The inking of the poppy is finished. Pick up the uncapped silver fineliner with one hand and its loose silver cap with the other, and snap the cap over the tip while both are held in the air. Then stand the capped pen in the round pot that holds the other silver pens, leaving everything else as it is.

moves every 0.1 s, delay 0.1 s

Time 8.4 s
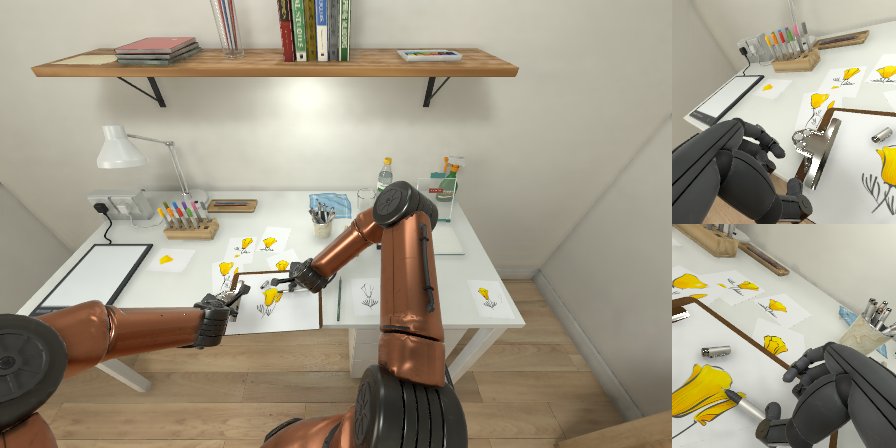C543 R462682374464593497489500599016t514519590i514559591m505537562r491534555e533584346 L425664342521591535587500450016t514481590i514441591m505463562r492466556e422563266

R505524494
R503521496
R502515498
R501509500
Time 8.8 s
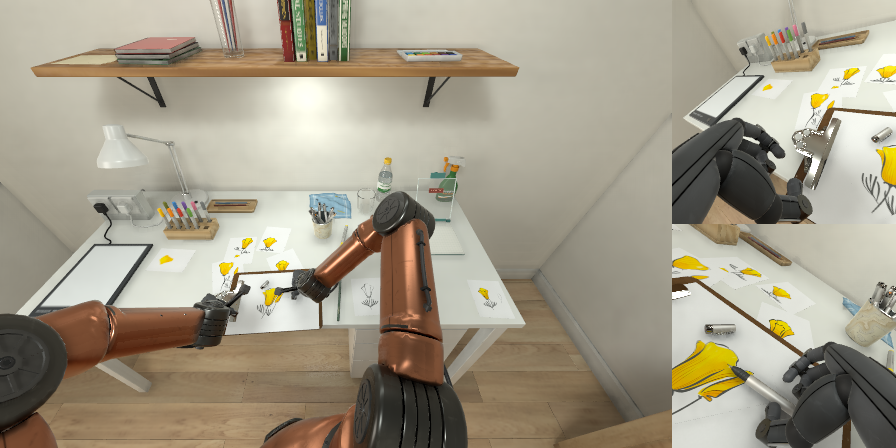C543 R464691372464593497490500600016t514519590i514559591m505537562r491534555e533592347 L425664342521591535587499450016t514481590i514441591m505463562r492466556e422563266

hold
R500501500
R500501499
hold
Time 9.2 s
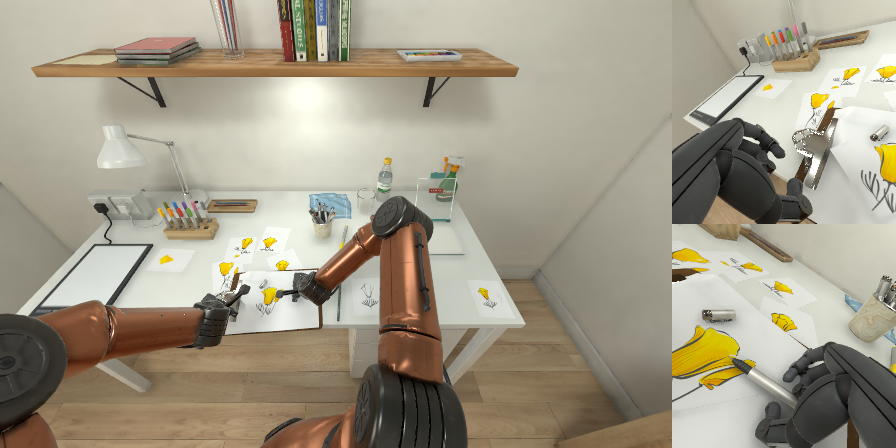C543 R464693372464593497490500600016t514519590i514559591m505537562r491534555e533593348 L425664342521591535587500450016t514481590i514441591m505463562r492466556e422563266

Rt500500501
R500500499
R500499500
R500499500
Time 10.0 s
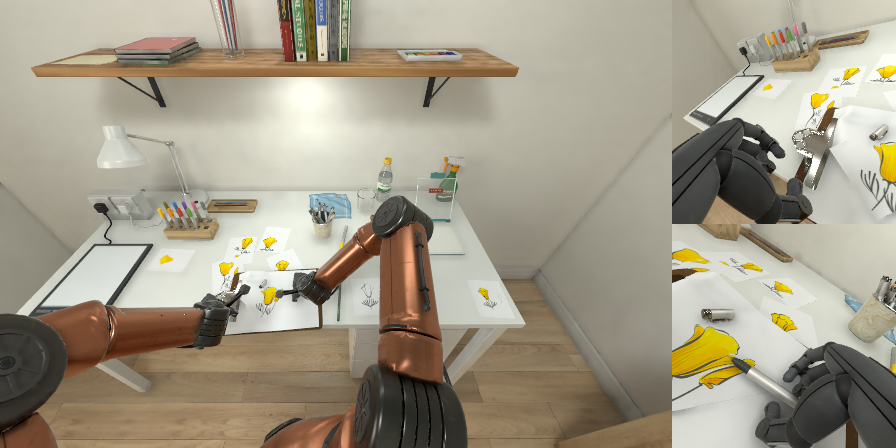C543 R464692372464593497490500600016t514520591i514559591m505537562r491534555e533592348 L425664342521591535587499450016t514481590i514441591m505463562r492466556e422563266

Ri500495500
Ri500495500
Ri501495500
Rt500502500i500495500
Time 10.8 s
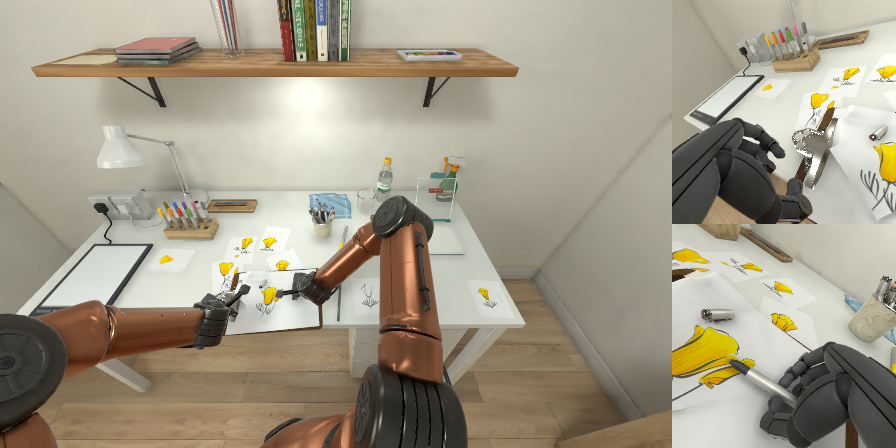C543 R464692372464593497490500600003t514527591i515548592m505537562r491534555e533592348 L425664342521591535587499450016t514481590i514441591m505463562r492466556e422563266

Rt500500499i500498499
Rt501503498i501495498m500500499r500500499
Rt501507497i501493496m500500497r500500497
Rt501508497i502492496
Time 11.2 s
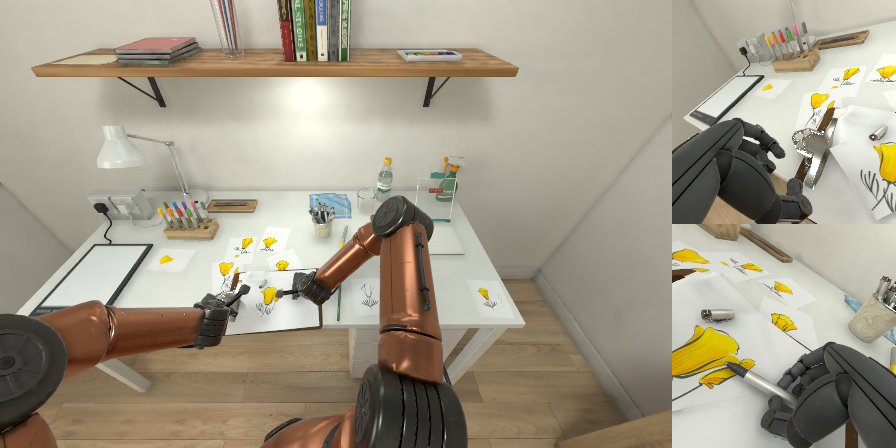C543 R464692372464593497490500600002t515527591i516546592m505537562r491534555e533592348 L425664342521591535587499450016t514481590i514441591m505463562r492466556e422563266

Ri501493496m500500497
Rm500500497r500500498
Ri500493496r500500498
Rm500500497r500500498
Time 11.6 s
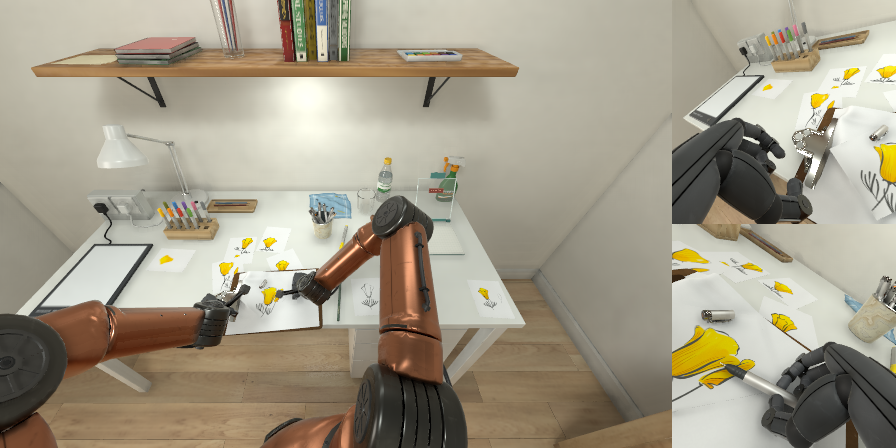C543 R464692372464593497490500600001t514528591i516545592m505537558r491534552e533592348 L425664342521591535587499450016t514481590i514441591m505463562r492466556e422563266

Rr500500498
hold
Rm500500498r500501498
hold
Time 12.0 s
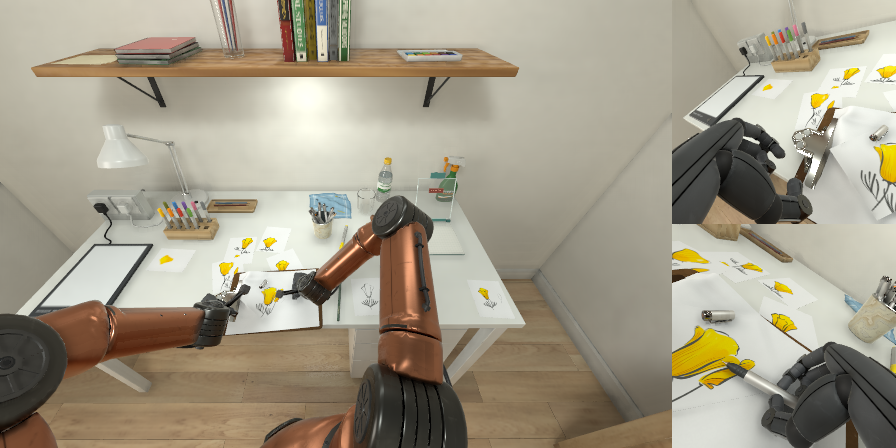C543 R464692372464593497490500600001t514528591i516545592m505537555r491534549e533592348 L425664342521591535587499450016t514481590i514441591m505463562r492466556e422563266

hold
Rm500501498r500501499
hold
hold
hold
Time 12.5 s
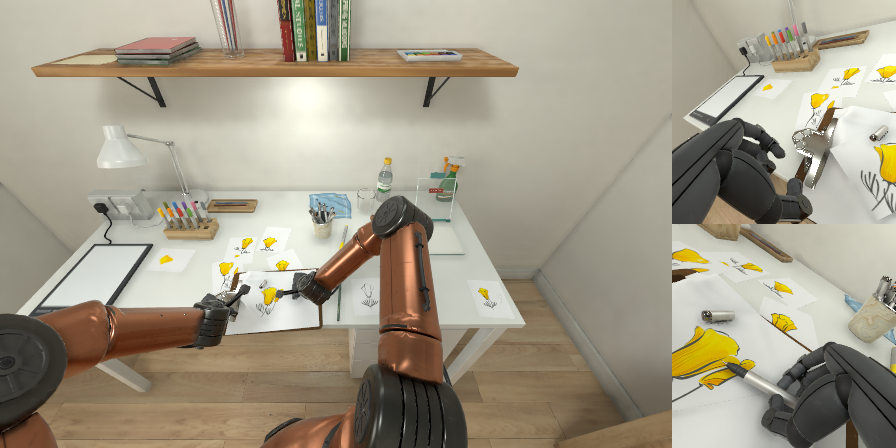C543 R464692372464593497490500600002t514528591i516545592m505538553r491535548e533592348 L425664342521591535587499450016t514481590i514441591m505463562r492466556e422563266

hold
hold
hold
hold
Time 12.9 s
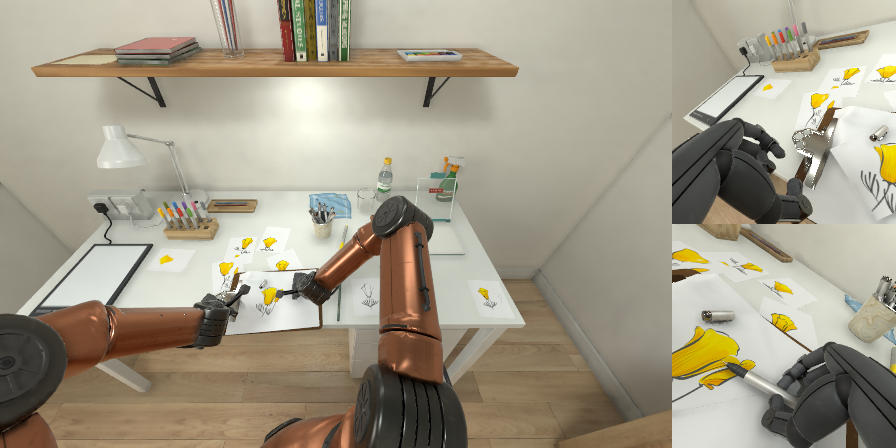C543 R464692372464593497490500600002t514528591i516545592m505538552r491536548e533592348 L425664342521591535587499450016t514481590i514441591m505463562r492466556e422563266

R500494500
R501486500
R505477499e507479495
R510469500e511471492 L501500501
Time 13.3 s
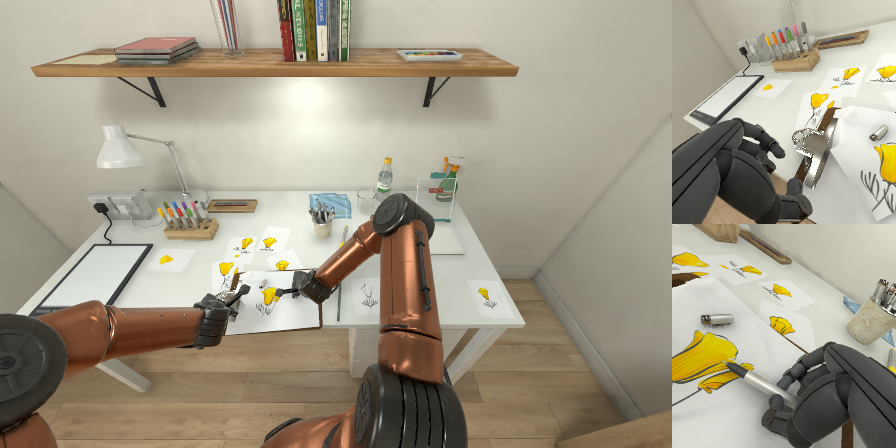C543 R464688372464593497490500600002t514528591i516545592m505538552r491536548e534587346 L425664342521591535587499450016t514481590i514441591m505463562r492466556e422563266

R515462505499499500500e512461487 L504506513500500501500
R517458510498496499500e512454482 L508513527
R520460517497493498500 L512520537
R521462524497490498500 L514522543
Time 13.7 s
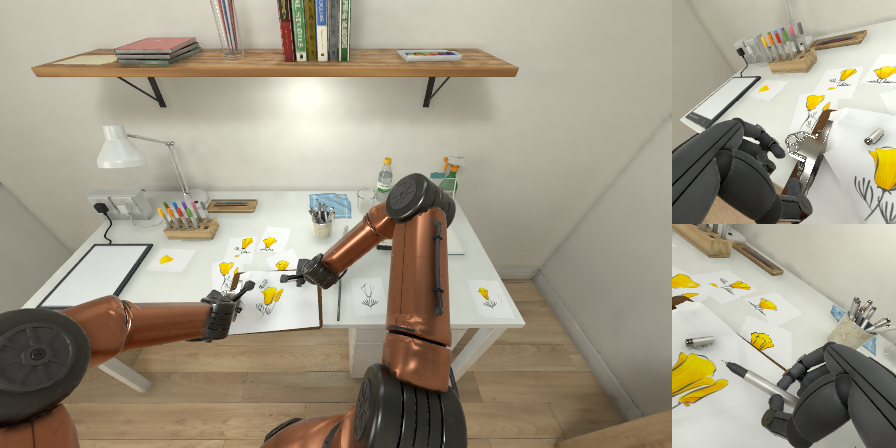C543 R471672375465594494487502599002t514528591i516545592m505538552r491536548e539569339 L427667350520591535587500450016t514481590i514441591m505463562r492466556e427570273

R521464527497489498500 L514523545
R519467526496489499500 L514521544
R515474520497491499500 L511517535500501500500
R510481514498494499500 L508512525
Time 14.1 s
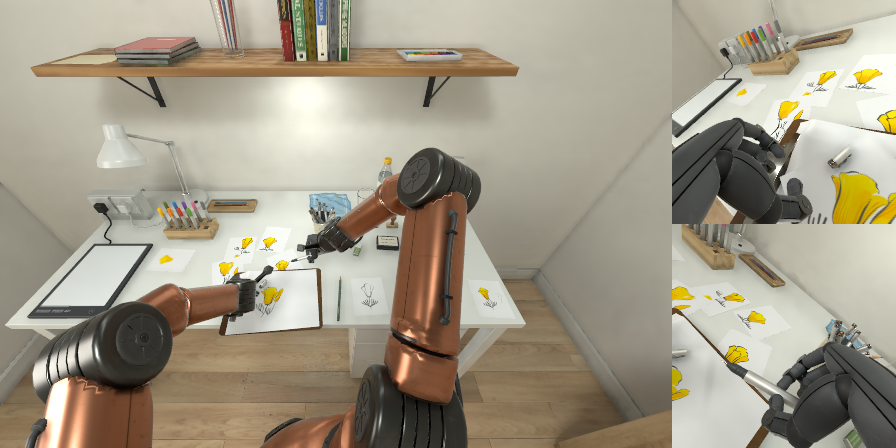C543 R480658386469594484472507596002t514528591i516545592m505538552r491536548e537556332 L433677369520592535586500450016t514481590i514441591m505463562r492466556e436586283

R505490507499497499500 L504506513
R502496502
L500499501
hold
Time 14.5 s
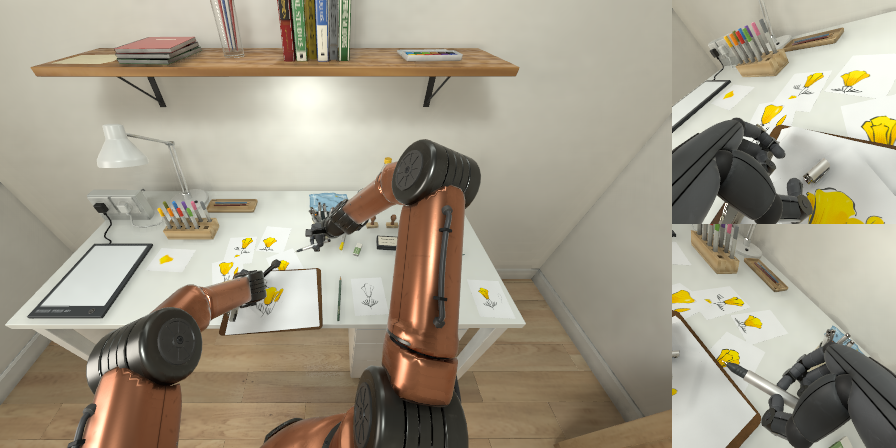C543 R482655388471594482468509594002t514528591i516545592m505538552r491536548e535554331 L435679374521592534586500449016t514481590i514441591m505463562r492466556e438590284

hold
L502511506500498500500
L504522511500496500500
L504526510500497500500
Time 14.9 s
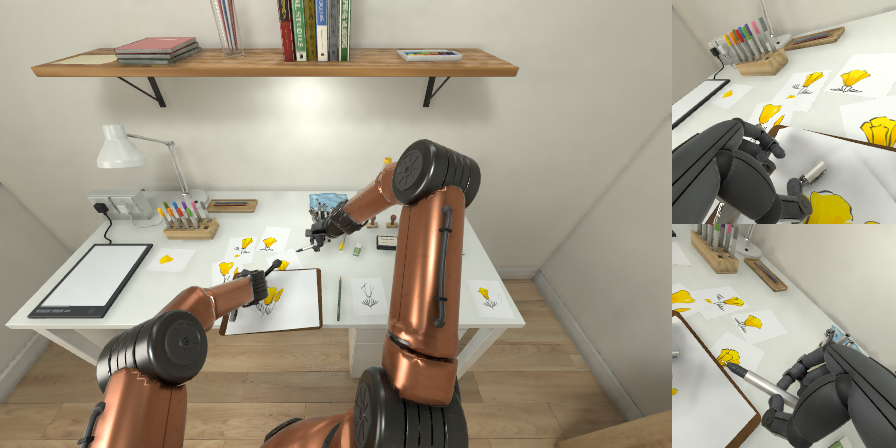C543 R482655388471594482468509594002t514528591i516545592m505538552r491536548e535554332 L435684376520592535588500452016t514481590i514441591m505463562r492466556e440597285

L502523507501498500500
L501517503
L501511501
L500505500
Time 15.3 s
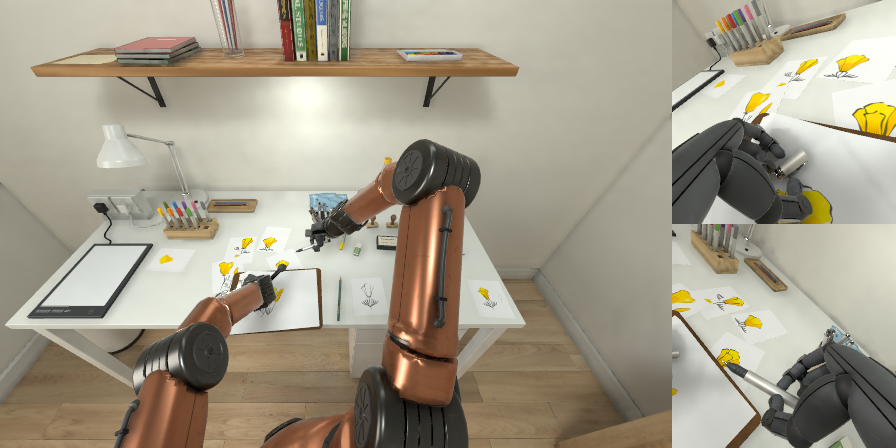C543 R482655388471594482468509594002t514528591i516545592m505538552r491536548e535554331 L436691378519591536588500453016t514481590i514441591m505463562r492466556e443605286

hold
hold
hold
L500500500
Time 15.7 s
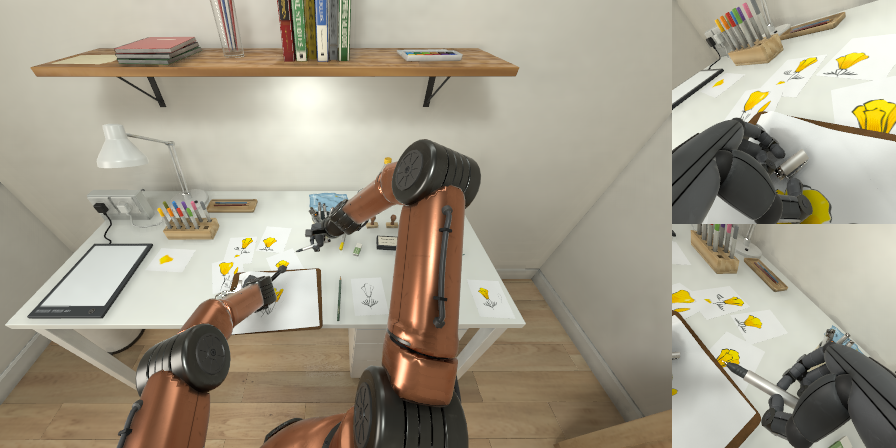C543 R482655388471594482468509594002t514528591i516545592m505538552r491536548e535554331 L436692378519591536588500453016t514481590i514441591m505463562r492466556e443607286

L500501500
hold
hold
Li499500501
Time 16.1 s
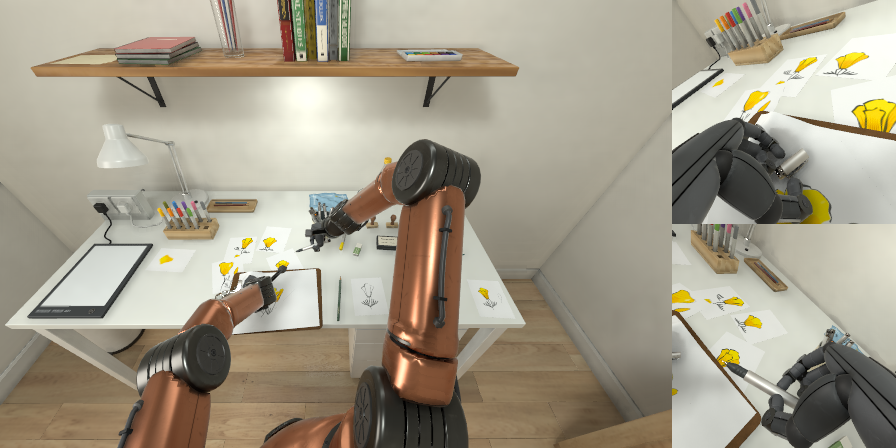C543 R482655388471594482468509594002t514528591i516545592m505538552r491536548e535554331 L436692378519591536588500453016t514481590i514441591m505463562r492466556e443607286

hold
hold
Lt500499500
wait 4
Li500499500
hold
hold
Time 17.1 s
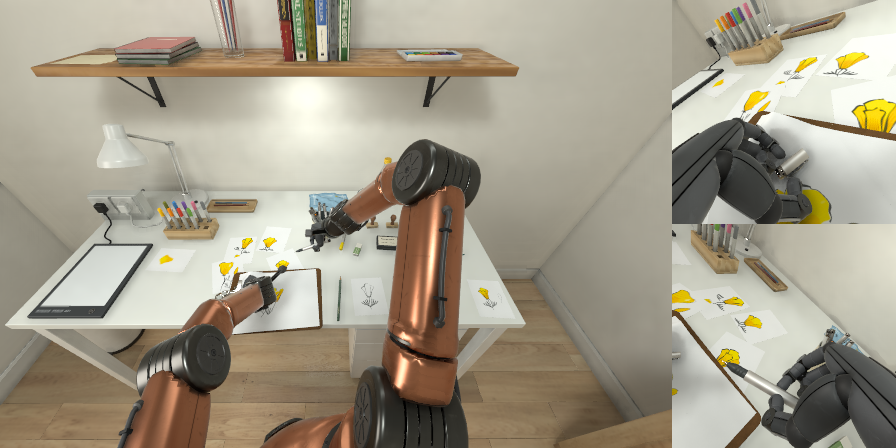C543 R482655388471594482468509594002t514528591i516545592m505538552r491536548e535554332 L436692378519591536588500453015t514480590i514441592m505463562r492466556e443607286

Lt500501500
hold
hold
hold
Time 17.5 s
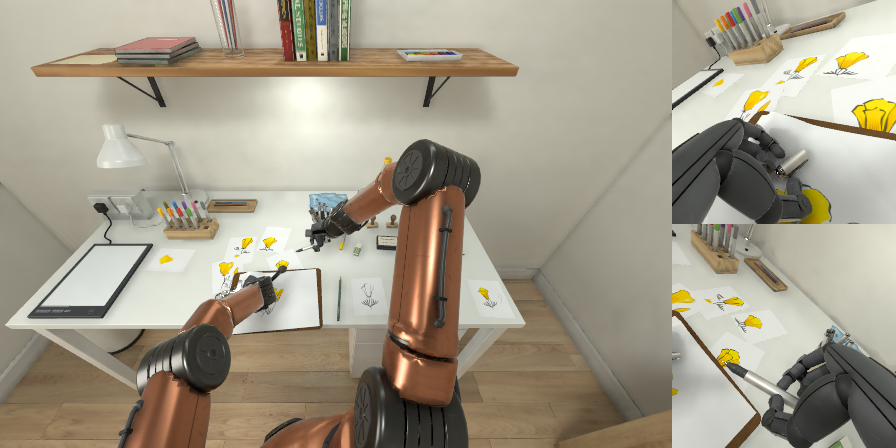C543 R482655388471594482468509594002t514528591i516545592m505538552r491536548e535554331 L436692378519591536588500453016t514480590i514441591m505463562r492466556e443607286

Lt500500501
hold
hold
Li499499501
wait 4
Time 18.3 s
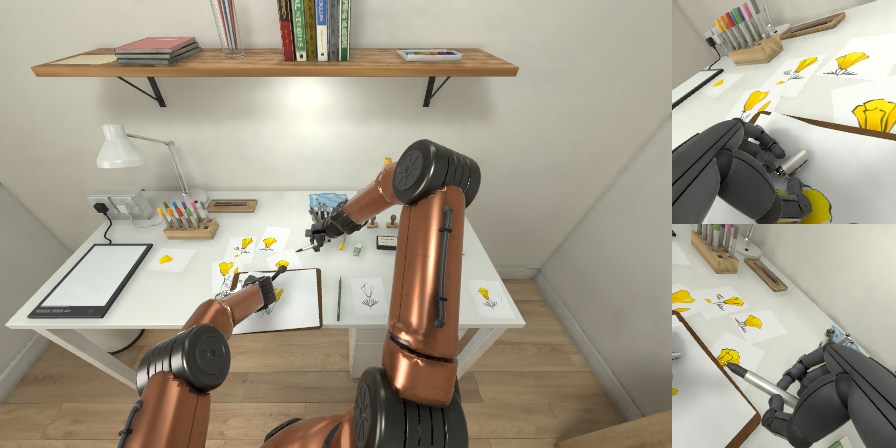C543 R482655388471594482468509594002t514528591i516545592m505538552r491536548e535554332 L436692378519591536588500453015t514480591i514441592m505463562r492466556e443607286

hold
L501500500500497500500
L502499500500494500500t500501500
Li500501500
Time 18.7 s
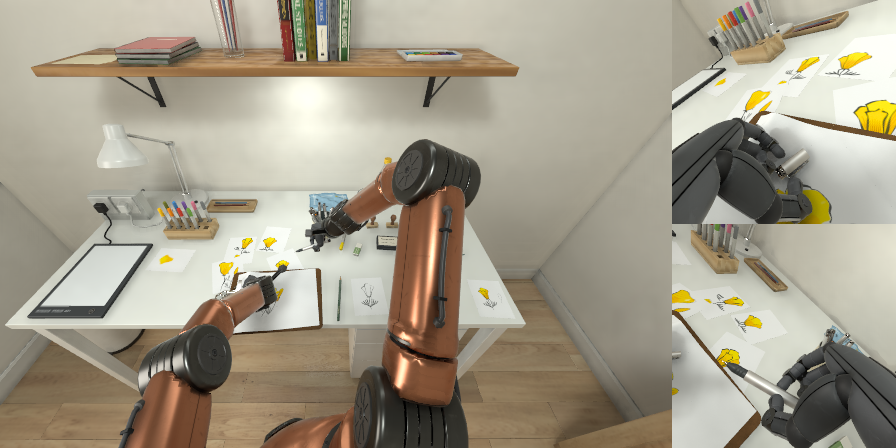C543 R482655388471594482468509594002t514528591i516545592m505538552r491536548e535554331 L436692378517591537590500457016t514480591i514440592m505463562r492466556e444607286

L501500500i500501499
hold
Lt500499500i500501499
Lt500495500i500505500
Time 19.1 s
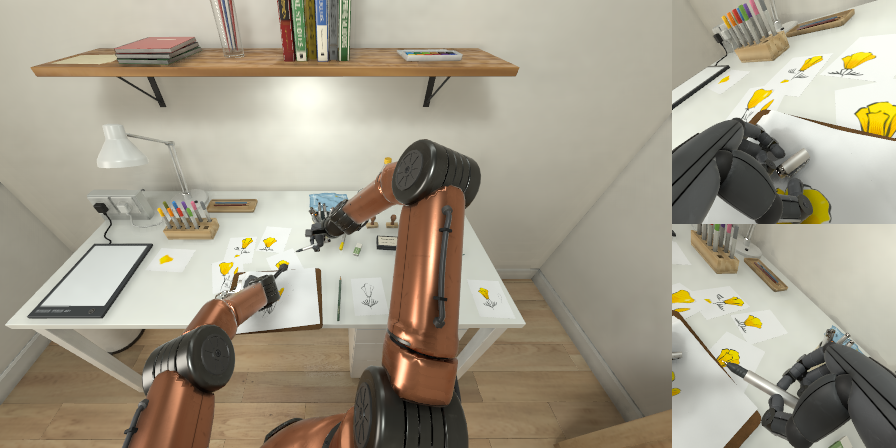C543 R482655388471594482468509594002t514528591i516545592m505538552r491536548e535554331 L436692378517591537591500458016t514481591i514441592m505463562r492466556e445608286

hold
Li500505500
Li501505500
Li501505500
